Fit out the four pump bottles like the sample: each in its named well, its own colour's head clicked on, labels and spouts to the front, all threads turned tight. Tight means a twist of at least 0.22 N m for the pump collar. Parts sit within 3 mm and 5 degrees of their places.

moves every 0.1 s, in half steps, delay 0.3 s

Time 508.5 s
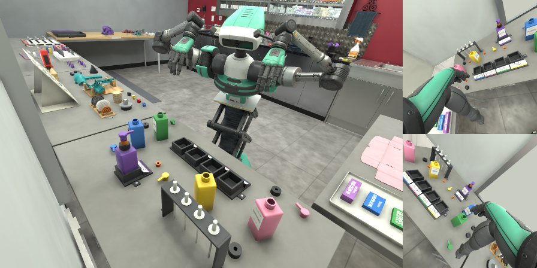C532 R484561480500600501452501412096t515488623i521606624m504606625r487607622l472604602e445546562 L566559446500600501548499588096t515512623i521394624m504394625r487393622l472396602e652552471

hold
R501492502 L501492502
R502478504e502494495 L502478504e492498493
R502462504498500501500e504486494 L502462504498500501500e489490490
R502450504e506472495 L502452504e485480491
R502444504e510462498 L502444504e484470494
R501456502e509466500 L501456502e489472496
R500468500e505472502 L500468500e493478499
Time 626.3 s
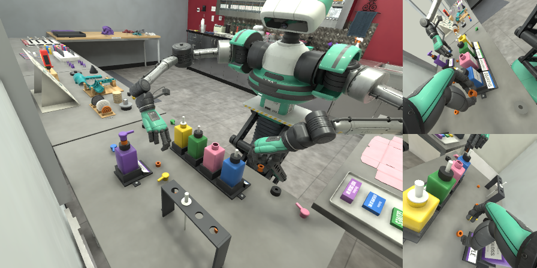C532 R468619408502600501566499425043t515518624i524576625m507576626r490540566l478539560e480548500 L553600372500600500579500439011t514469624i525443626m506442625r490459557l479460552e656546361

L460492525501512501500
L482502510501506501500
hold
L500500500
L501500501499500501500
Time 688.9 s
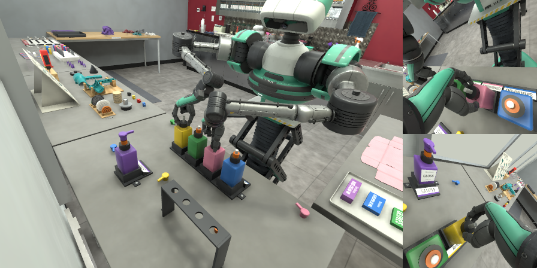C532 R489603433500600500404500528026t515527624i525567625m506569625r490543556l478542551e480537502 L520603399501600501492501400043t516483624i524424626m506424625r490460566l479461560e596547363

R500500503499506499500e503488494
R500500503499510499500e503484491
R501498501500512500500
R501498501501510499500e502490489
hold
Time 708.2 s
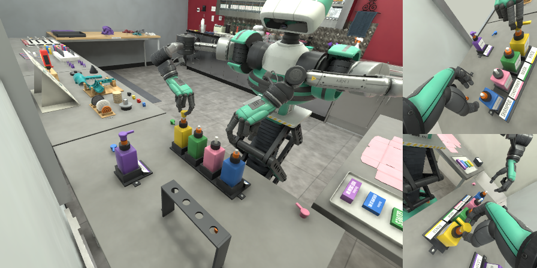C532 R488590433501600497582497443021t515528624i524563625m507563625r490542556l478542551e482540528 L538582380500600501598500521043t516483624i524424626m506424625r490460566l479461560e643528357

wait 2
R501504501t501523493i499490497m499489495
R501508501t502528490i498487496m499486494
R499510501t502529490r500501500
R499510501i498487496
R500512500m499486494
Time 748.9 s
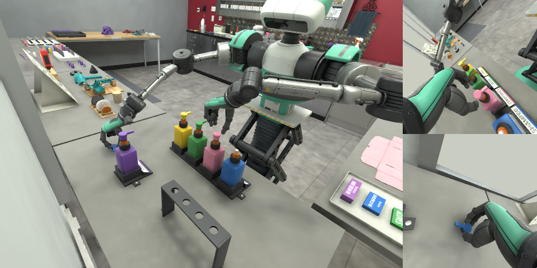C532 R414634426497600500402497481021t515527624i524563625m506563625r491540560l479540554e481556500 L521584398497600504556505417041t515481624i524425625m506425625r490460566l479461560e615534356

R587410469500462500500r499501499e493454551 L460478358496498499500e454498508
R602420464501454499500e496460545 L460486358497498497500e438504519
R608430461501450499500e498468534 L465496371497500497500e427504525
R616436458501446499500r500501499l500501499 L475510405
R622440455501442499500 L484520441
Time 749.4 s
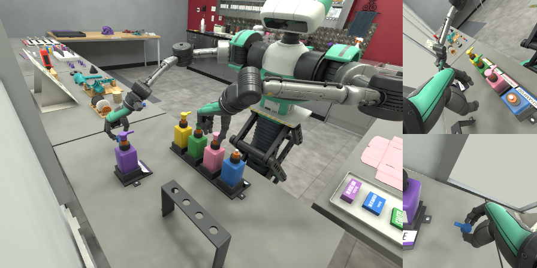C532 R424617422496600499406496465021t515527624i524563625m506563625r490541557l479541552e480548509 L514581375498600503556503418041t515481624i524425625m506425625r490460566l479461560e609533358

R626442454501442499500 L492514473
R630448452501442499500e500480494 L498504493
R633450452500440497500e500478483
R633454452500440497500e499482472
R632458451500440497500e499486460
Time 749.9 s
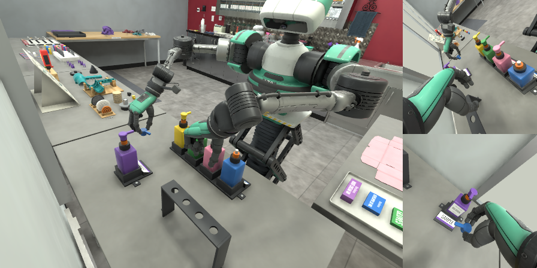C532 R455601411497600499434497425021t515527624i524563625m506563625r490542556l478542551e479541515 L508583353500600502556502417041t515481624i524425625m506425625r490460566l479461560e595536363

R633462449500438497500e499488455
R633464449499438499500e501490446
R634468451499438499500e505494433
R634470451499438499500e509498426
R634478451499440499500e516500416
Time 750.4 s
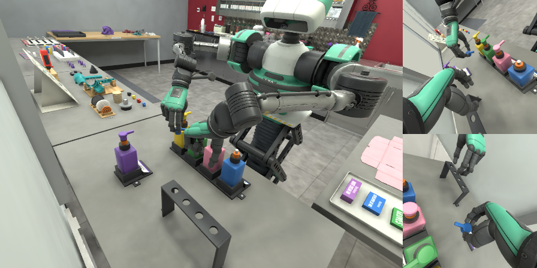C532 R489589398499600498482498402021t515527624i524563625m506563625r490542556l478542550e479537508 L508583353500600501556501417041t515481624i524425625m506425625r490460566l479461560e595536363

R629488451499442499500e522506413
R616502456499448499500e526512417
R583518471499462499500
R546522483499478499500
R518516495499492499500
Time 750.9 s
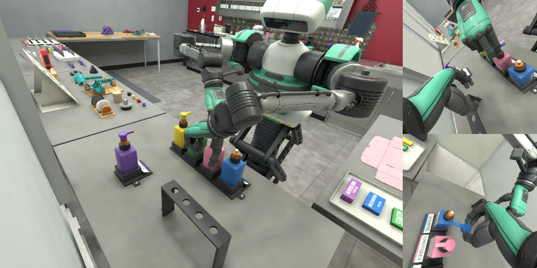C532 R525582385501600498537498407021t515527624i524563625m506563625r490542556l478542550e483536487 L508583353500600501556501417041t515481624i524425625m506425625r490460566l479461560e595535363

hold
R499500501
hold
hold
hold
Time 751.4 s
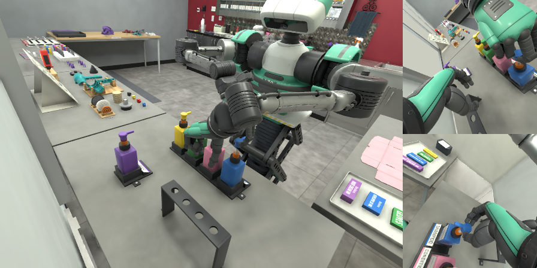C532 R537586381502600497554497416021t515527624i524563625m506563625r490542556l478542550e486539478 L508583353500600501556501417041t515481624i524425625m506425625r490460566l479461560e595535363

hold
R500504500
R500510500
R500512500
R501510499
R500510500
R500510500
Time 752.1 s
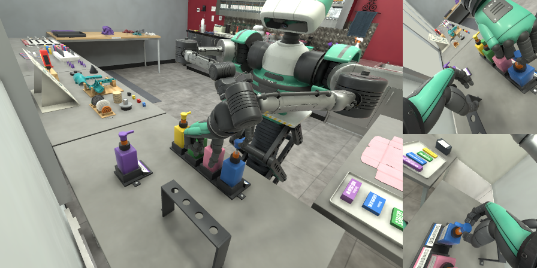C532 R537587381502600497554497416021t515527624i524563625m506563625r490542556l478542550e486540478 L508583353500600502556501417041t515481624i524425625m506425625r490460566l479461560e595536363

R500508500
R500504500
R500502500
R500502500503502500500
hold
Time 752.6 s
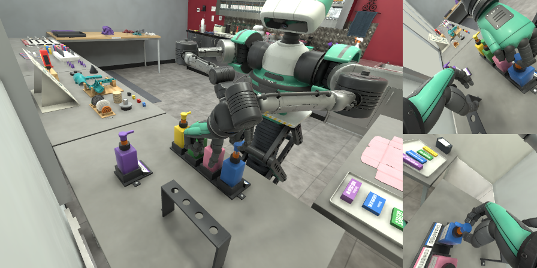C532 R537590381502600497554497416021t515527624i524563625m506563625r490542556l478542550e486541478 L508583353500600502556501417041t515481624i524425625m506425625r490460566l479461560e595536363

R500502500500500500500
hold
hold
R501504501t503521494i498488496m500490496l500500501
R500506500t504527491i497485495m500487495
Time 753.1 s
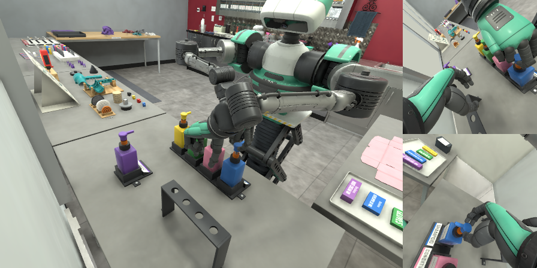C532 R537590380502600498553497415021t515527624i524563625m506563625r490542556l478542550e486541478 L508583353500600502556501417041t515481624i524425625m506425625r490460566l479461560e595536363

R500510500t504527490m499487494
R500510500t503528490
R501512501i498485495r500501500
R500512500
hold
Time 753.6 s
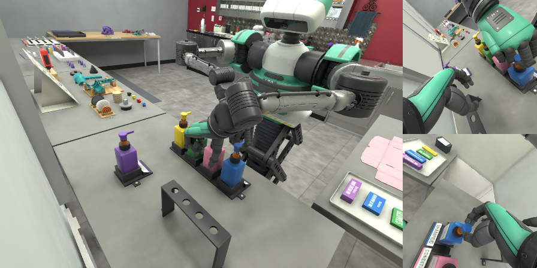C532 R537591380502600497553497415020t515528624i523563625m506562625r490542556l478542551e486541478 L508583353500600501556501417041t515481624i524425625m506425625r490460566l479461560e595535363

hold
hold
R499516501t503533487i498483494m500486494
R500522503t505541481i497478491m500481492
R500526503t505542480m499481491
R500530503i496478491
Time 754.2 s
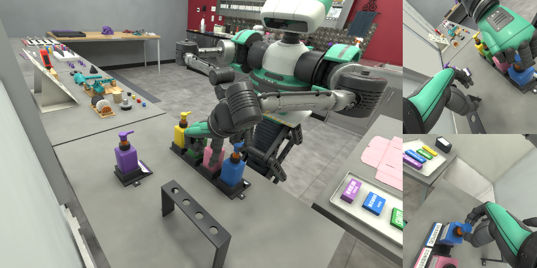C532 R537591380502600497553497415019t515528624i523562625m506562624r490543556l478542551e486542478 L508583353500600501556501417041t515481624i524425625m506425625r490460566l479461560e595536363

R500532503t506542479i495479491m498480490
R500530500
Rl500500499
hold
hold
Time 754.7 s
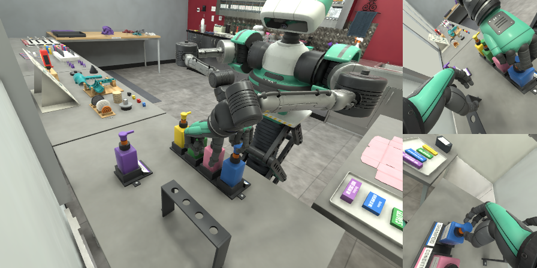C532 R537593381502600497553496415016t513529623i527561625m503561624r490543556l478542551e486543478 L508583353500600501556501417041t515481624i524425625m506425625r490460566l479461560e595536363

R499512499t507535485i497481493m503484493
R499504499t506530488i497484494m503486494
R499500499t505527490i497485495m502487494
R500496500t503525491i497486495m500488494
Rt503523492i497487496m500488495
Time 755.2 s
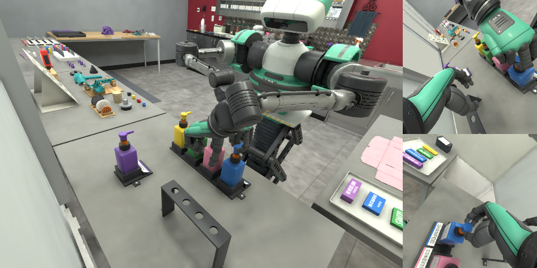C532 R537593381502600497553497415018t513529623i525562625m505562625r490543556l478542550e486543478 L508583353500600501556501417041t515481624i524425625m506425625r490460566l479461560e595536363

Rt503519494i497489496m500490496
Rt502514496i497492497m500492497
hold
hold
R500502500t503518495i497489497m500490496e500494500
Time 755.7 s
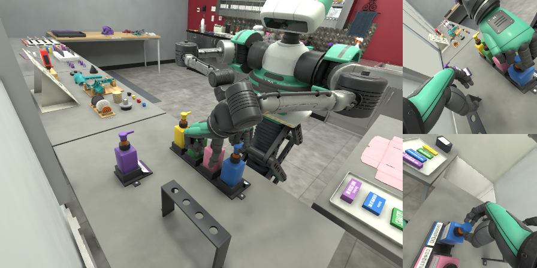C532 R537592381502600498553497415019t514529624i526563626m506562625r490543556l478542550e486542478 L508583353500600502556501417041t515481624i524425625m506425625r490460566l479461560e595535363

R501506501t503520494
R500510503
R500514503t503521493i497488496m501490495
R500516503t503524492i497487496m501488495
R499518501t504527490i497485495m500487494
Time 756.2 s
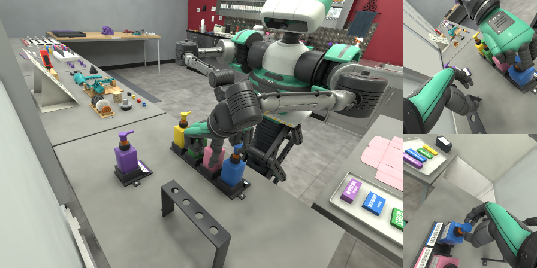C532 R537593381502600497553497416019t514528624i525563626m505562625r490543556l478542550e486542478 L508583353500600501556501418041t515481624i524425625m506425625r490460566l479461560e595535363

Rt504528490m500486494
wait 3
R500518503506500497500
R499518501508500497500
R500516500510500495500
R500516500510498495500
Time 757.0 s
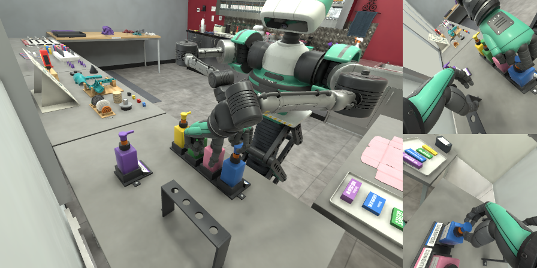C532 R537593381502600497553496415018t514529624i526563626m505562625r490543556l478542550e486542478 L508583353500600501556501417041t515481624i524425625m506425625r490460566l479461560e595535363

hold
R500516503504500498500
hold
hold
R500510503t503525491i496487495m500488495
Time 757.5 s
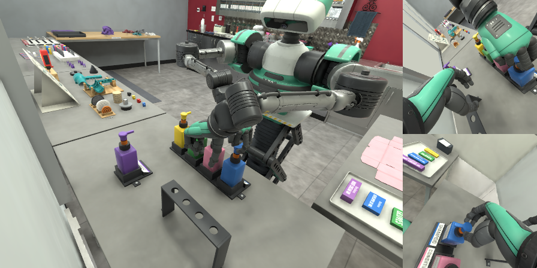C532 R537593380506600502554499416018t514529624i526562626m505561624r490543556l478542550e487543476 L508583353500600501556501417041t515481624i524425625m506425625r490460566l479461560e595535363

R500506503t503524492i496488496m500489495
R500502503t503522493i497488496m500489496
Rt503521493i497488496m500490496
R499502501i497489496
Rt503520494
R501502501
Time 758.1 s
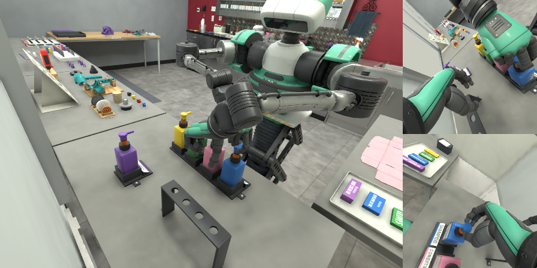C532 R537593381506600503553499415019t514529624i525563626m505562625r490543556l478542550e487543476 L508583353500600502557502418041t515481624i524425625m506425625r490460566l479461560e595536363

Rt503519494i498489497
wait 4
R500502500500508500500
R500502500500514500500
R500502503500518500500m501491496
R500502503500518500500
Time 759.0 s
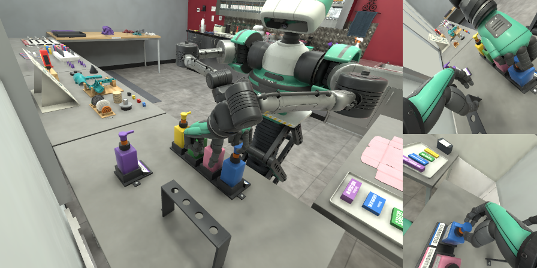C532 R537593381506600503553499415019t514529624i525563626m505562625r490543556l478542550e487543476 L508583353500600501556501418041t515481624i524425625m506425625r490460566l479461560e595535363

Rt503517495i497491497
R500502500500504500500t504518495i497490497m500489496
hold
hold
hold
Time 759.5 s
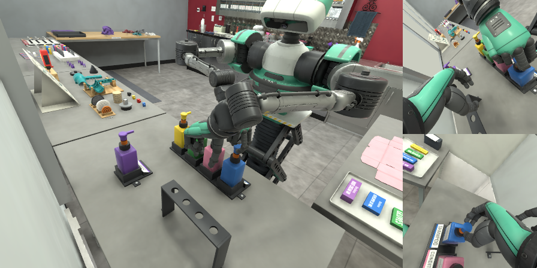C532 R537593381506600502542499409019t513529624i525563626m506563625r490543556l478542550e486541478 L508583353500600502556501418041t515481624i524425625m506425625r490460566l479461560e595535363

hold
Rt503510498i498494499m500494498 Lt500505500i500495500m500495500
Rt500501500i500499500m500499500 Lt500511500i500490500m500490500
Rt500499500i500501500m500501500 Lt500514500i500487500m500487500
Rt500499500i500502500m500502500 L503498497
R501496501t500498500i500502500m500502500 L515488484500498500500
R500484503t500498500i500502500m500503500e500486500 L530476468500496500500
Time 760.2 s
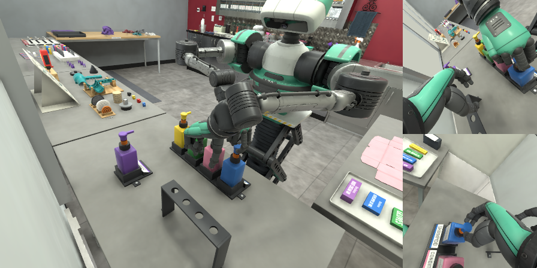C532 R537593381506600502542499409020t513528624i525563626m506563625r490543556l478542550e486541478 L508583353500600501556501417046t515483624i524422626m506422626r490460566l479461560e595535363

R493464507t501493500i499509499m500508500r500499502l500499501 L558464450500494500500
R482446522t502488500i499513499m500513500r500498506l501498505 L585460442500492500500
R455440551501500501500t502484500i499516499m501516500r500499504l501499504 L604460463500490500500e608482470
R429444581500500503500t501483500i499516500m501517500r500497504l501499505 L610466497500488500500e628486472
R411454600500500503500t500489500r500498504l501499504e472488614 L603476537501488499500e635492485
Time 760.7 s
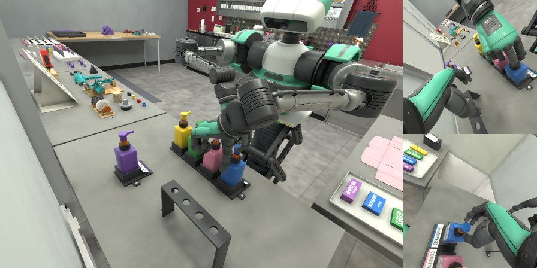C532 R536589381506600502542499409029t513524624i525568626m506568625r490543557l478542551e486539479 L515578347500600501558501419069t515496624i524411626m506411625r490460566l479461560e600534361

R404462608500500503500t500495500r500499505l500499504e481494622 L587488563501490499500e620500498
R401468608r500500502l500500502e492498625 L558502558
R400474609501500501500r500501502l500500501 L534514537501498499500
R398480608501500501500r500500501 L512514517501498499500
R398484608502498504500
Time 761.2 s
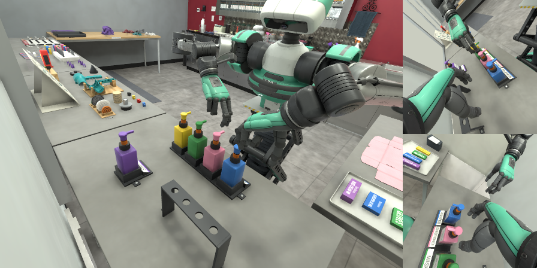C532 R520577399505600501541499409069t514505624i524589626m506589625r490540564l479539558e480535503 L539571346499600501566501425069t515496624i524411626m506411625r490460566l479461560e632531355

R400488609 L499500501
R400490609501500501500
R403494606501500501500
R410500599500500503500
R430510574
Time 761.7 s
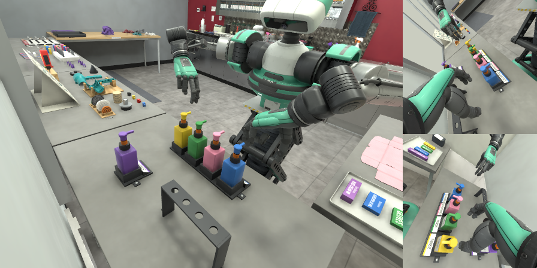C532 R493571427502600501541500409070t515504624i524589625m507590625r490540566l478539559e483537533 L545573353500600501568501426069t515496624i524411626m506411625r490460566l479461560e639532356

R456516547501500501500
R479512522
hold
hold
hold
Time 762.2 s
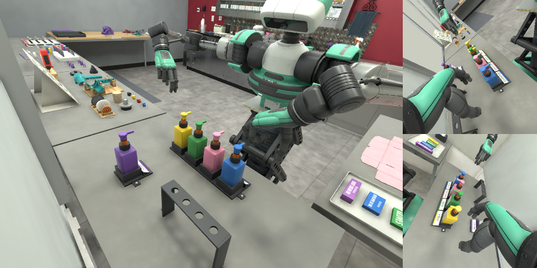C532 R471571452501600500541500409070t515504624i524589625m507590625r490540566l478539559e490539548 L545573353500600501568501426069t515496624i524411626m506411625r490460566l479461560e639532356

R500500500
hold
hold
hold
hold
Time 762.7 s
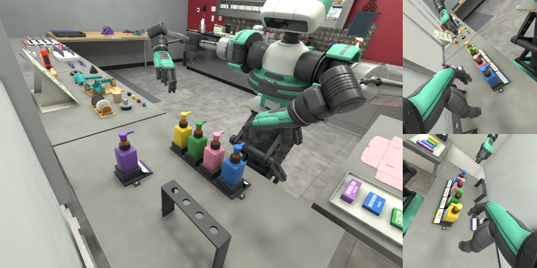C532 R470572453500600501541501409070t515504624i524589625m507590625r490540566l478539559e491539548 L545573353500600501568501426069t515496624i524411626m506411625r490460566l479461560e639532356

hold
hold
hold
hold
hold
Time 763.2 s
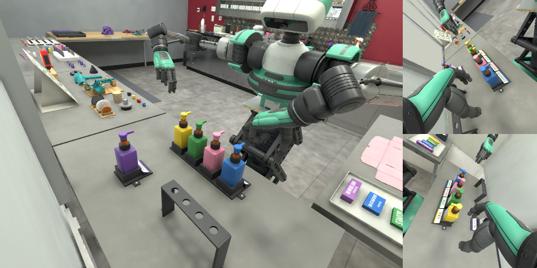C532 R470572453500600501541501409070t515504624i524589625m507590625r490540566l478539559e491539548 L545573353500600501568501426069t515496624i524411626m506411625r490460566l479461560e639532356

done
